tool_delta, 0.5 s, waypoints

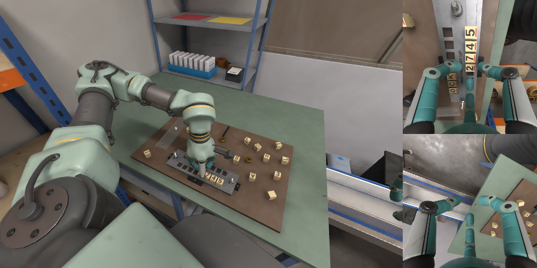R 445 354 138, 0 100 0, -82 0 57, 38, tips 0 -27 147, 23 14 147, -23 14 147. L 2 466 321, 4 100 -2, 5 -2 -100, 33, tips 0 25 147, 22 -13 147, -20 -12 146. Base. Head 38 43. Camera 1437, 0 69 73, 100 0 0

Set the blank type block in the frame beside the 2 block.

R499499500500500500501i500500500m500500500 L619546492502498428505t500501500i501500500m497498500 B500500500
